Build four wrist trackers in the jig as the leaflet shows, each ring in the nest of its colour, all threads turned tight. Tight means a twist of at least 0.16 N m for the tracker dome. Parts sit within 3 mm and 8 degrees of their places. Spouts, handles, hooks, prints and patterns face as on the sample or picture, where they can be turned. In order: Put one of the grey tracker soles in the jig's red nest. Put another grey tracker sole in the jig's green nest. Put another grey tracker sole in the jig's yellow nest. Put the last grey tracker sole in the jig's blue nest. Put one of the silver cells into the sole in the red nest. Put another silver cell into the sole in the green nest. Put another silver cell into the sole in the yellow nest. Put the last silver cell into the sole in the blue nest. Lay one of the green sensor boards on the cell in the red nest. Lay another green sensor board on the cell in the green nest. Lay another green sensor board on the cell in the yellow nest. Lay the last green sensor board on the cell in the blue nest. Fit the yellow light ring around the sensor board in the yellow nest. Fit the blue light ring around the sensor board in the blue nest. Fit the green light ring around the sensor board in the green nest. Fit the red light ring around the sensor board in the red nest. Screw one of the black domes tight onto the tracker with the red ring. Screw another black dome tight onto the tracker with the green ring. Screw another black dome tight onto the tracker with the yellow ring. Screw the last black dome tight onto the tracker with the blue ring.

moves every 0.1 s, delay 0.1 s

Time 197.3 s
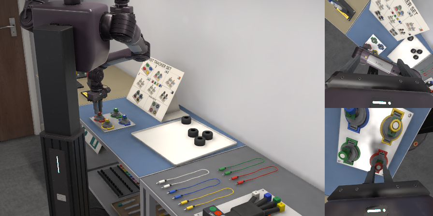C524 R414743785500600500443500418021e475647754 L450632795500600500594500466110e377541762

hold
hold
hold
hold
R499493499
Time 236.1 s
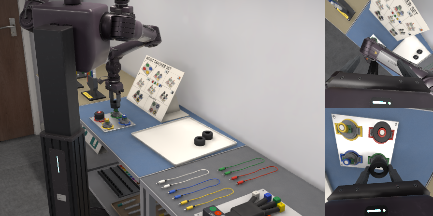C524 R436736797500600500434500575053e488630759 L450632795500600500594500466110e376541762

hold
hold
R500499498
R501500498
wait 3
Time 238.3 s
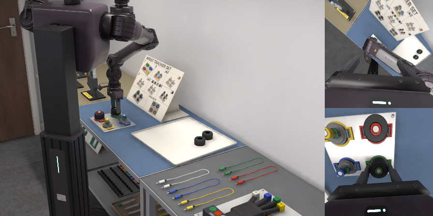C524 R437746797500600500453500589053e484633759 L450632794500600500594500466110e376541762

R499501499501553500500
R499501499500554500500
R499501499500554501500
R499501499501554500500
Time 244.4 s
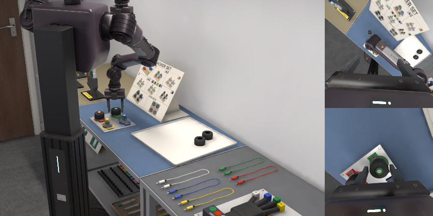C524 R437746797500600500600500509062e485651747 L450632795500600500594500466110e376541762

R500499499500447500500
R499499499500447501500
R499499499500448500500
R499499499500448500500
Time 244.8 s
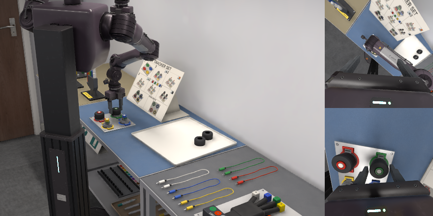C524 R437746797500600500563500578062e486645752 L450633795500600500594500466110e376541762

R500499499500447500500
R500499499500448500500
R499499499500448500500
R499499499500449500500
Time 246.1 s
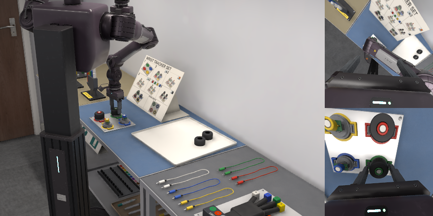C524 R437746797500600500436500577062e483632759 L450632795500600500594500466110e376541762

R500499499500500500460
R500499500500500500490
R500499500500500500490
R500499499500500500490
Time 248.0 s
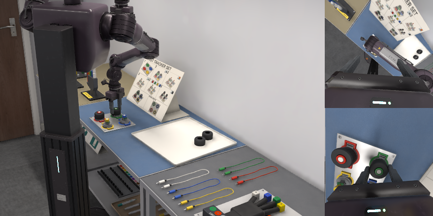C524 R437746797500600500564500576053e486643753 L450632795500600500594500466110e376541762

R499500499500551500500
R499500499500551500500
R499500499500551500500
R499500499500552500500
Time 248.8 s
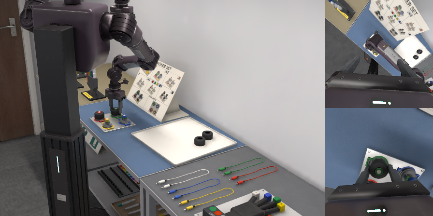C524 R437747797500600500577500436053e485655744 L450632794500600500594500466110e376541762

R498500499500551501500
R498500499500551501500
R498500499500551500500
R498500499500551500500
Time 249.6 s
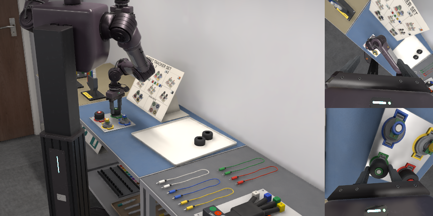C524 R437747796500600500438500422053e479665735 L450632794500600500594500466110e377541762

R498500500500551500500
R498500500501551500500
R498500501501551500500
R499500501500552500500
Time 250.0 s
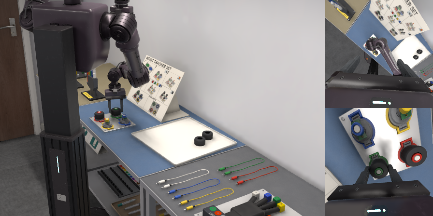C524 R437747796500600500401500488053e473671728 L450632794500600500594500467110e377541762

R499500501500551500500
R499500500501550500500
R499500500501542500500
R499500501500533500500
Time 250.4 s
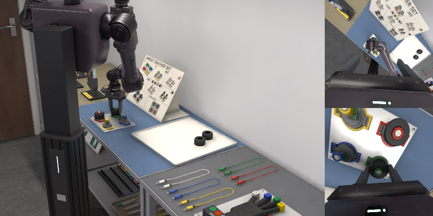C524 R437747796500600500419500559053e467676720 L450632794500600500594500467110e377541762

R499500501500525500500
R499499500500520500500
R498499499501512500500
R499499500
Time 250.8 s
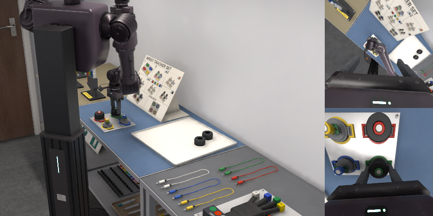C524 R437747796500600500443500582053e464677716 L450633795500600500594500466110e377541762

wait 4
R499499500500502500510
R499499500500502500509
hold
hold
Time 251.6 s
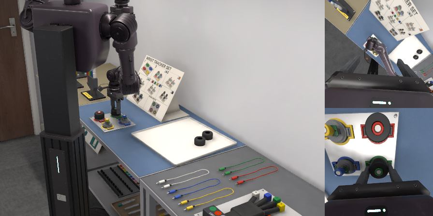C524 R437747796500600500444500583053e463677716 L450632794500600500594500466110e377541762

hold
hold
hold
hold
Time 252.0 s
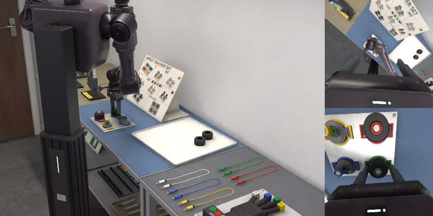C524 R437747797500600500445500583062e463677716 L450633795500600500594500466110e377541762

hold
hold
R500499499500493500500
R500499499500485500500
R500498500500474500500e507496512
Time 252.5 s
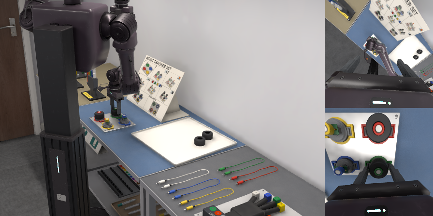C524 R437747797500600500439500579062e464677716 L450632795500600500594500466110e377541762

R499498499500463500500
R500497500500457500500
R500498499500455500500
R500497499500453500500
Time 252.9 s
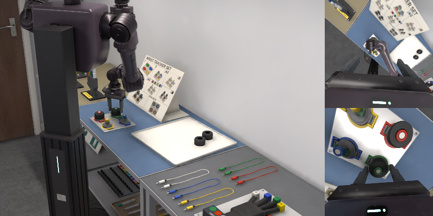C524 R437746797500600500406500534062e467675721 L450633795500600500594500466110e377541762

R499497499500453500500e515488520
R499497499500454500500
R500498499500454500500
R500497499500453500500
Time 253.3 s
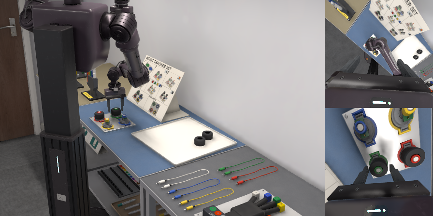C524 R437745797500600501407500464062e473671728 L450632795500600500594500466110e377541762

R500497499500453500500
R499497499500454500500
R499498499500454500500
R499497499500453500500
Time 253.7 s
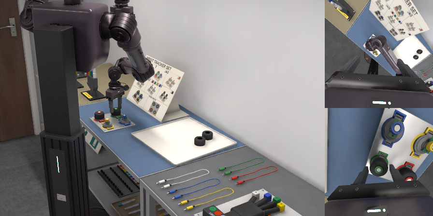C524 R437744797500600500461500408062e480665735 L450633794500600500594500466110e376541762

R500497499500453500500
R500497500500453500500
R499496499500453500500
R499491499500453500500
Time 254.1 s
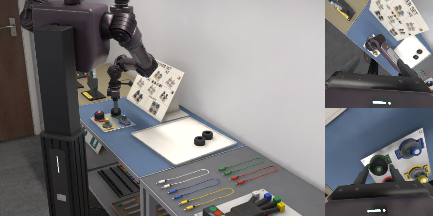C524 R437744797500600500523500403062e482661738 L450633795500600500594500466110e376541762

R501486498500454500503
R511485495500456500500
R524486491500460500500e530477505
R537490486500473500500e541470501
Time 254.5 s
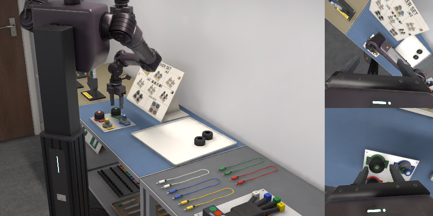C524 R440738795500600500579500439065e487656742 L450632795500600500594500466110e376541762

R546495481500487500500e544475490
R549499479500495500500e540485479
R549499480
R549499481
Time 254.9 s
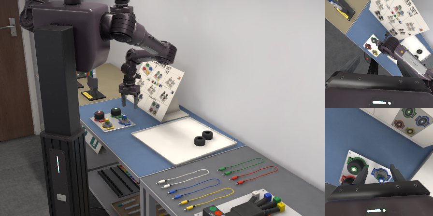C524 R460737788500600500590500456065e506646738 L450633795500600500594500466110e376541762

R548499480
R548500479
R547500478
R546499475
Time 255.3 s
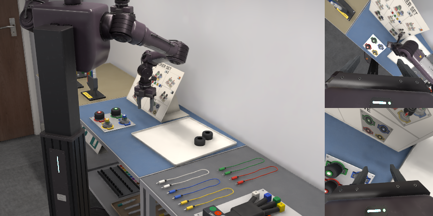C524 R482737779500600500590500456065e519641724 L450632794500600500594500466110e376541762

R545499473
R543499470
R542499468
R540499467
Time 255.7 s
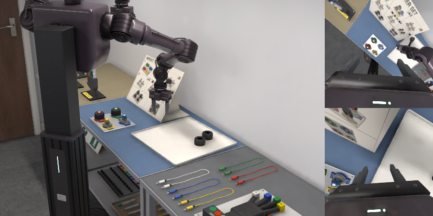C524 R502736767500600500590500456065e528635708 L450633794500600500594500466110e376541762

R538500465
R537500463
R536499461
R533499460
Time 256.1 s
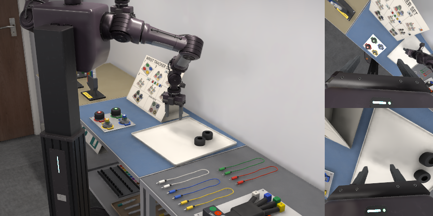C524 R520737751500600500590500455065e533627693 L450633794500600500594500466110e376541762

R532499458
R532499457
R531499457
R530500458
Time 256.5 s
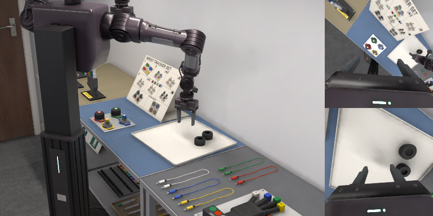C524 R534737733500600500590500456065e534617679 L450632794500600500594500466110e376541762

R530501460
R525503465
R520505472
R512507484
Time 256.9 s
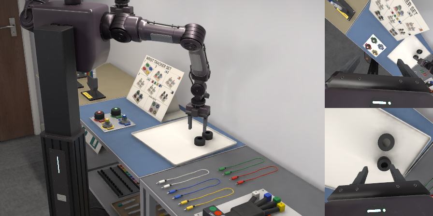C524 R547738717500600500590500456065e533610671 L450632794500600500594500466110e376541762

R505507492
R500504497
hold
hold
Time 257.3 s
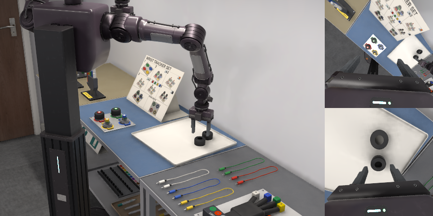C524 R549741714500600500590500456065e533611671 L450633795500600500594500467110e376541762

hold
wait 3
R498499500
hold
hold
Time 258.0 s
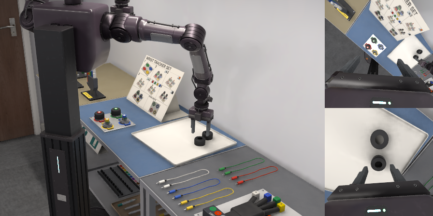C524 R549741714500600500590500456065e533611671 L450633794500600500594500466110e376541762

R499499500
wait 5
R499499499500505500500
R499500499500512500500
R498501499500521500500
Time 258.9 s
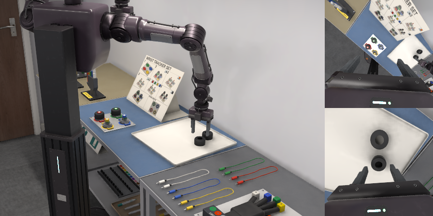C524 R549741714500600500588500453065e533611671 L450633794500600500594500466110e376541762

R498502500500530500500
R499504500500537500500
R499505500500540500500
R499505499500539500500
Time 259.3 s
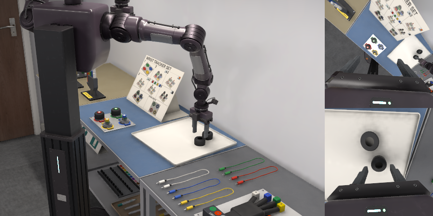C524 R549742714500600500554500416065e533612672 L450633794500600500594500466110e376541762

R498507499500535500500
R499512500500523499500
R499516500500510499500
R498513499500503500500
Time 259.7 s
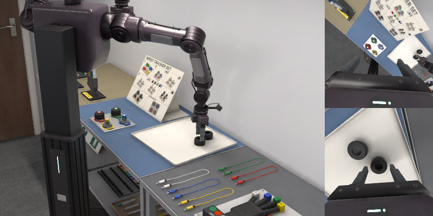C524 R549746714500600500516500401065e533615673 L450632794500600500594500466110e376541762

R499507499500501500460
R499503500500500500460
R499500500500500500460
hold
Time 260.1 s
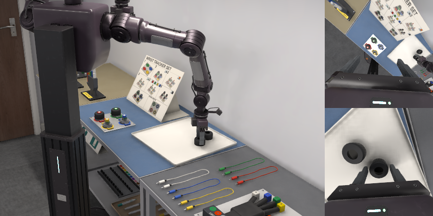C524 R549751714500600500513500401057e533618675 L450633794500600500594500466110e376541762

R499499499500500500460
R498499499500499500490
R499499499500499500490
R499499500500500499490
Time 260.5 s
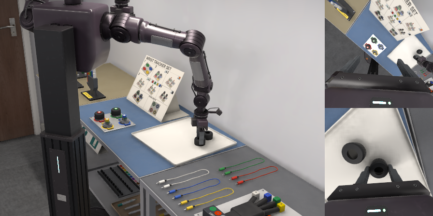C524 R549751714499600500513500401053e533618675 L450632794500600500594500466110e376541762

hold
hold
hold
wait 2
R499487499
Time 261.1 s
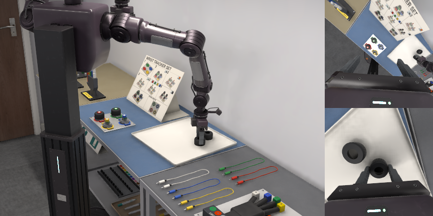C524 R549751714500600500513500401053e533618675 L450633794500600500594500466110e376541762

R497475500500499500500
R489466504501494500500
R477464507500488500500
R465473512500480500500
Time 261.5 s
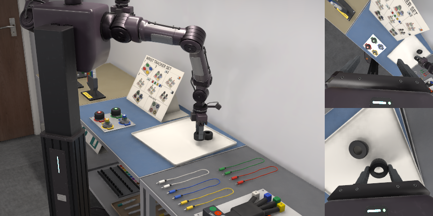C524 R547742715500600500517500401053e533611672 L451633794500600500594500466110e376541762

R456486517500475500500
R452495518500473500500
R451498519500472501500
R450500518500472501500
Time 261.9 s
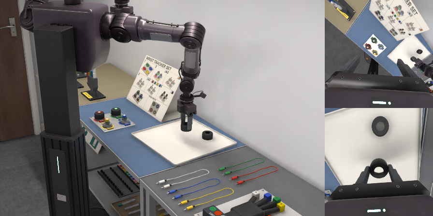C524 R530734721500600500550500413053e532609670 L450632794500600500594500467110e376541762

R450500518500472500500
R450499518500472500500
R450499519500472500500e501524525
R450499519500472500500e500525529
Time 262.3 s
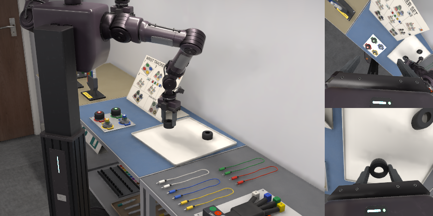C524 R508734730500600500582500442053e533617677 L450633794500600500594500466110e376541762

R451499519500472500500e498526532
R451500517500472500500
R451499518500472500500
R450499518500472500500
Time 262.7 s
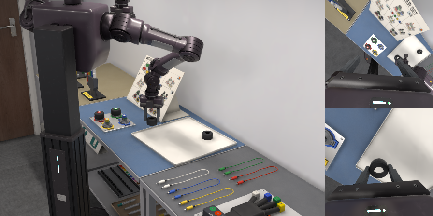C524 R487734738500600500598500482053e532629690 L450632795500600500594500466110e376541762

R450499519500472500500
R450499519500473500500
R451499518500473500500
R450500518500472500500e471518548
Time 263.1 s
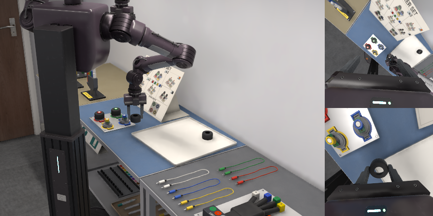C524 R463734748500600500596500529053e522644714 L450633794500600500594500466110e376541762

R450499518500472500500e469507555
R451499518500473500500e466495560
R453500517500474500500e464488557
R459500515500477500500e466491543
